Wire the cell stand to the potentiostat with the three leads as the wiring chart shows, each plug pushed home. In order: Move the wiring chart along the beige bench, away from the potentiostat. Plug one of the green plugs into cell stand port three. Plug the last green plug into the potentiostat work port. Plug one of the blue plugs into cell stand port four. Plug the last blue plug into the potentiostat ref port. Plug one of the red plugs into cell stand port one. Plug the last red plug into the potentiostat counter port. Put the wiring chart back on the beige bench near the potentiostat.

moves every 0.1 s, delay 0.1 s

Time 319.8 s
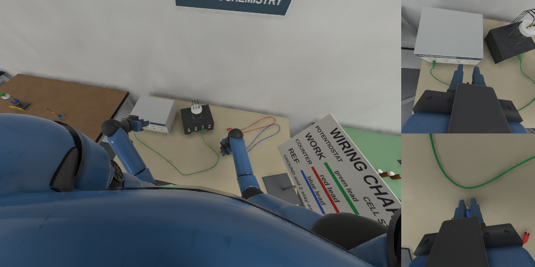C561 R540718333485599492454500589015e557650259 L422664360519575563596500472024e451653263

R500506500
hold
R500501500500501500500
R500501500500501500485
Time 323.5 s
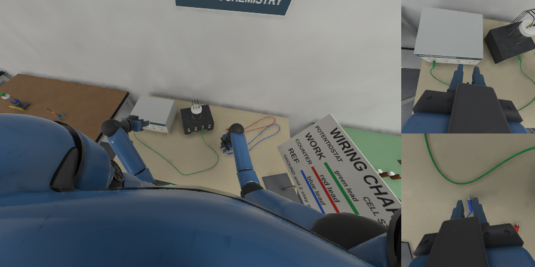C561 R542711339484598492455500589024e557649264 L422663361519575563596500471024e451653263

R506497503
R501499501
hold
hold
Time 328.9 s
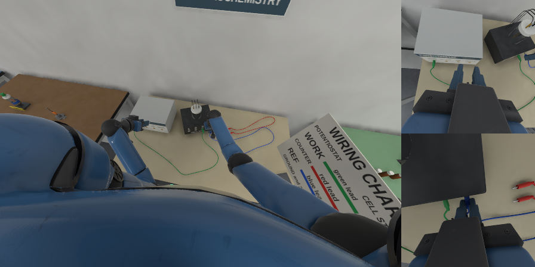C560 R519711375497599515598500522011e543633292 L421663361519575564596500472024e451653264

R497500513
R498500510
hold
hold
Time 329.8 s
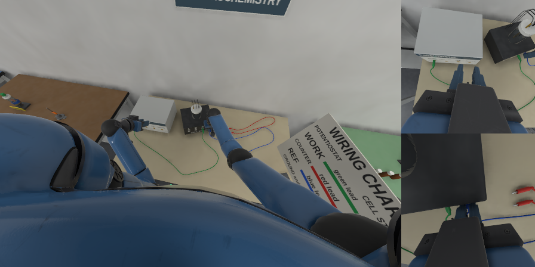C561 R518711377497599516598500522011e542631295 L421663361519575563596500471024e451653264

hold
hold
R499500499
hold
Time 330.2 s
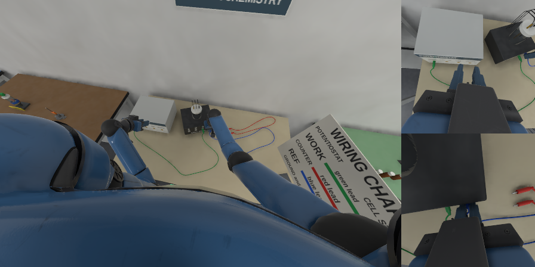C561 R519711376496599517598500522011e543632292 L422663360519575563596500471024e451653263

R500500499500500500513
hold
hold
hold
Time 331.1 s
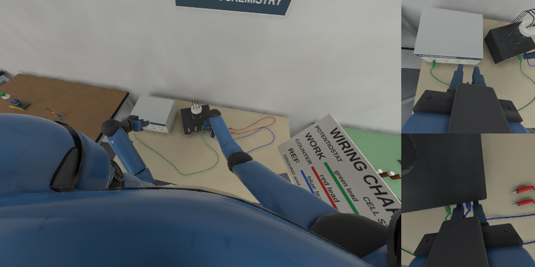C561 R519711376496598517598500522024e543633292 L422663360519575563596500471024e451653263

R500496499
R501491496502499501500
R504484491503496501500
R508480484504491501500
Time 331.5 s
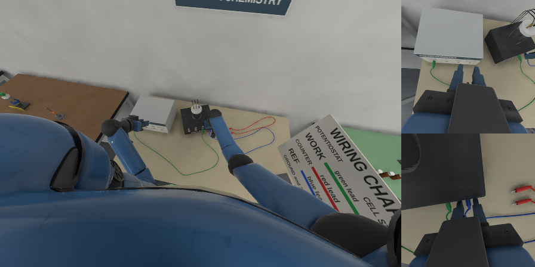C561 R519708374495598519597500523024e544634289 L422664360519575563596500471024e451653263

R515487479502481501500
R521497475499472500500
R523502474498468499500
R524504473499467499500
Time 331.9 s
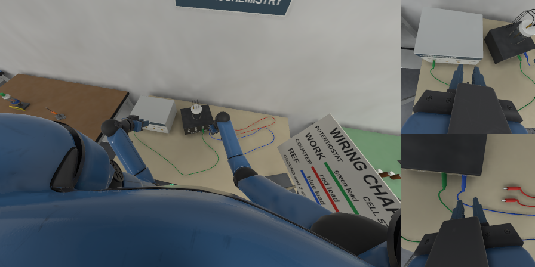C561 R526703366488598518585500553024e550642278 L422663361519575563596500471024e451653263

R524504473499468499500
R524504472499468499500
R524503472499468499500
R525504472500468499500
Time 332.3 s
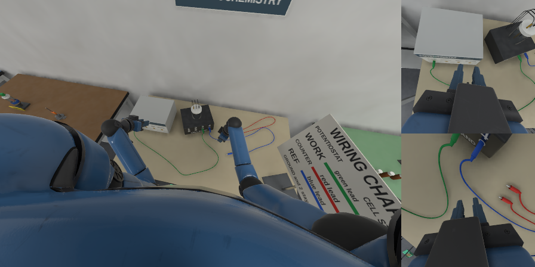C561 R539705352482598508543500590024e556648267 L422663360519575563596500471024e451653263

R525503472500467499500
R525501472499467499500
R523499474499469499500
R521500477500473499500
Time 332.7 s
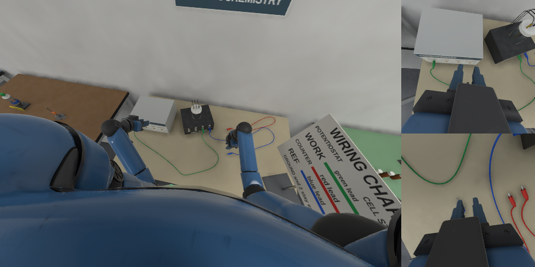C561 R549706341482598500501500600024e559649262 L421663361519575563596500471024e451653263

R514506483500481499500
R507511490500489499500
R503508496
R501502499500499500500
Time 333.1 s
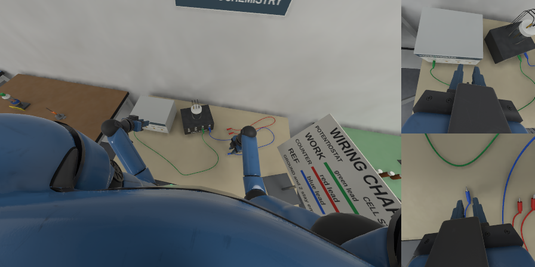C561 R554709335483598496476500597024e560650257 L422663361519575563596500471024e451653263

R500500500
hold
hold
R500504500
R500509500
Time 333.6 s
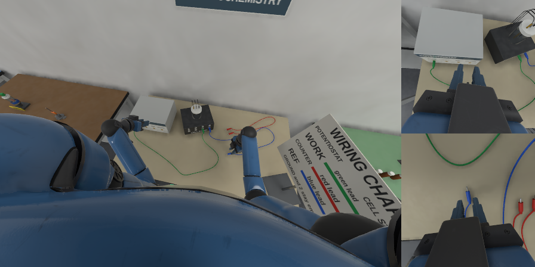C561 R554709335483598496475500597024e560650257 L422663360519575563596500471024e451653263

R500514500
R500518501
R500518501
R500515500
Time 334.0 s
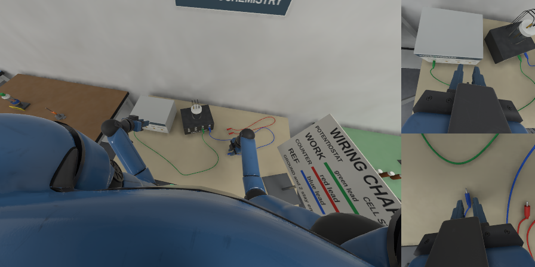C561 R554716335483598495475500597024e560650258 L422663360519575563596500471024e451653263

R500510500500500499500
R500505500
R500502500
hold
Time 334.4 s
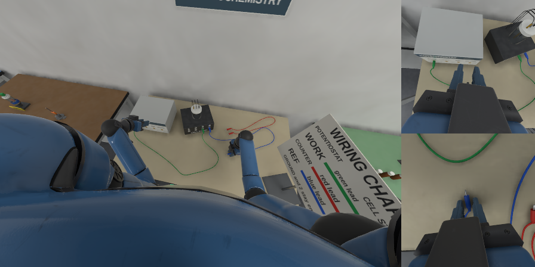C561 R554720335484599495475500597024e560650259 L422663360519575563596500472024e451653263

hold
R500500500500500500476
hold
hold
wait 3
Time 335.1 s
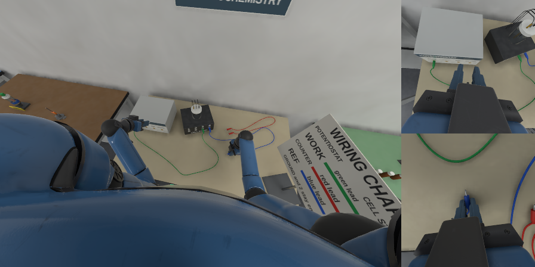C561 R554720335484599495475500597011e560650259 L422663360519575563596500471024e451653263

hold
hold
R500495499
R500490499500501500500
R499484500500506501500
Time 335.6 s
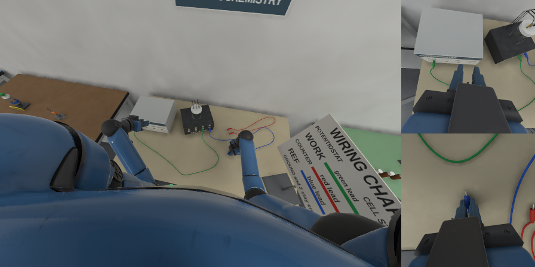C561 R554719335484599496475500597011e560650258 L422663360519575563596500471024e451653263

R498480501500511501500
R499484501500513500500
R499491501500512500500
R500497501500507501500
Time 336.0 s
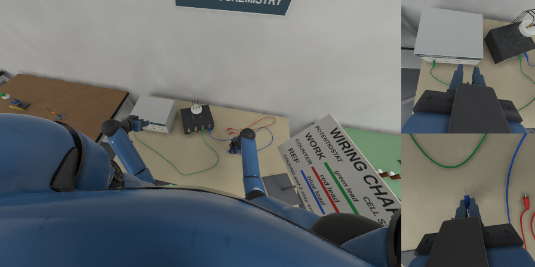C561 R554712335483598499492500600011e560651256 L422663361519575563596500471024e451653263

R500499500
R500500500500500500500
hold
B500501501
R500499500 B501504507
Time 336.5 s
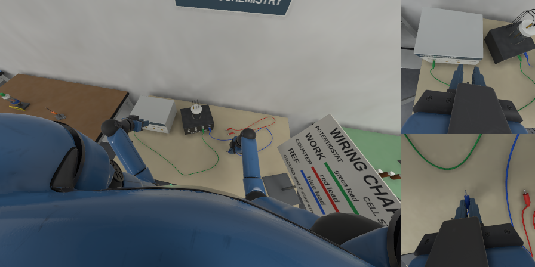C561 R554712335482598499495500600011e560651256 L422663360519575563596500471024e451653263

B503509518
B504515531
B505521543
B507526553
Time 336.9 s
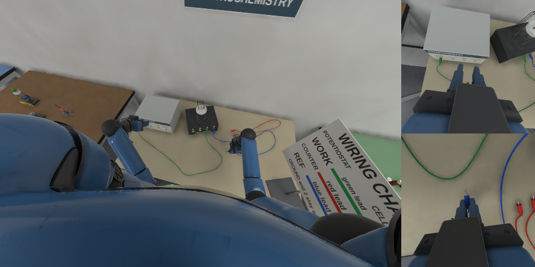C561 R553712335482598499495500600011e558651256 L421663361518575563596500472024e449653263

B508530561
B508533568
B508535572
B508535574
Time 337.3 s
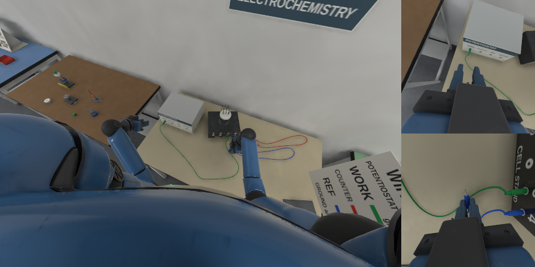C561 R553712335482598499495500600011e560651255 L421664360519575563596500472024e451653262

B508535573
B507534570
B507532565
B507528558
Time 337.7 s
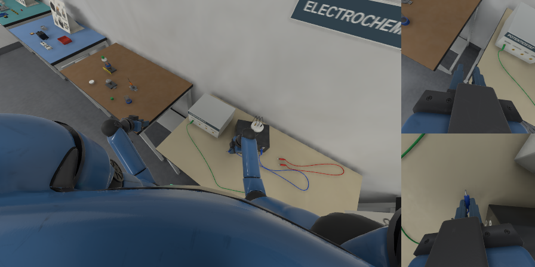C561 R554712335482598499495500600011e560651255 L422664360519575563596500471024e451653262

B506523548
B505517537
B503511525
B502506512
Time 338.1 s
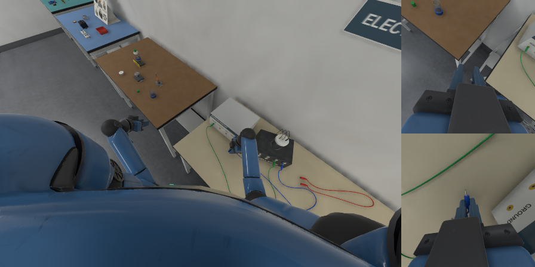C561 R554712335483598499495500600011e561651255 L422664360519575563596500471024e452653262

hold
hold
hold
hold
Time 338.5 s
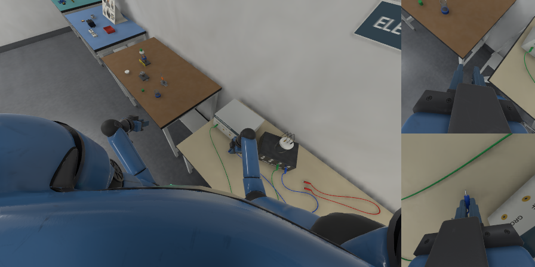C561 R554712335482598499495500600011e560651256 L421663361519575563596500471024e451653263

hold
hold
hold
hold
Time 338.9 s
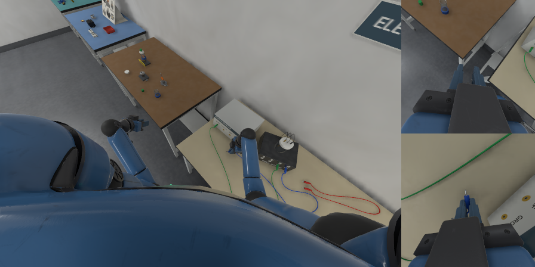C561 R554712335482598499495500600011e560651256 L422664360519575563596500472024e451653263

R500500501500505500500
R499500504500511500500
R497499507500518500500
R495499509500526500500
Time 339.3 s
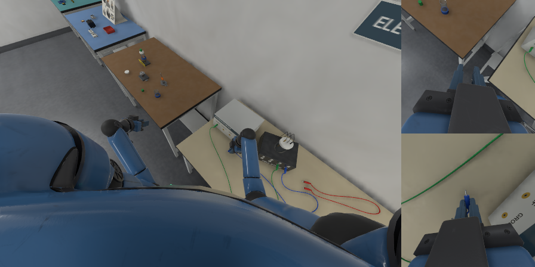C561 R553712336482598501504500600011e560651256 L421663361519575563596500471024e451653263

R495499510500530499500
R496499510500532499500
R496498511500532500500
R496499511500532500500
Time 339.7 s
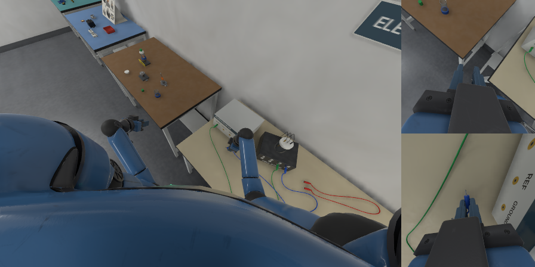C561 R551711340485599508546500589011e559651256 L422663360519575563596500472024e451653263

R496499511500533500500
R496498511500533500500
R496498510500533500500
R496499510500533500500
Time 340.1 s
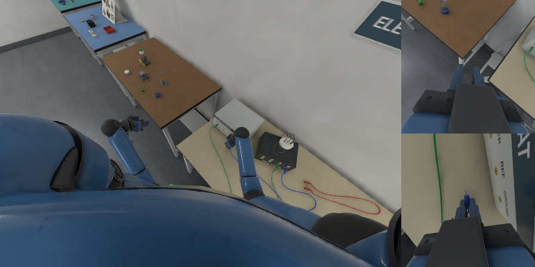C561 R549711345491599514583500555011e558650257 L422663360519575563596500472024e451653263

R497499510500532500500
R497499511500532500500
R496500511500533500500
R496501510500533500500
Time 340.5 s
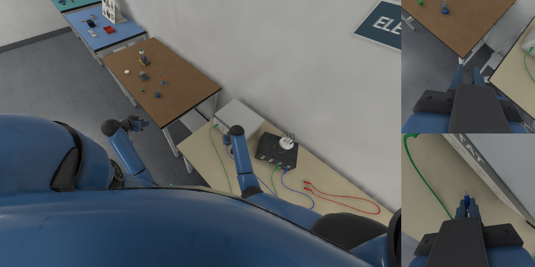C561 R548710350499599517600500509011e557650261 L422663361519575563596500472024e451653263

R495497509501533500500
R495493508500533500500
R495488509500533500500
R496486509500531500500
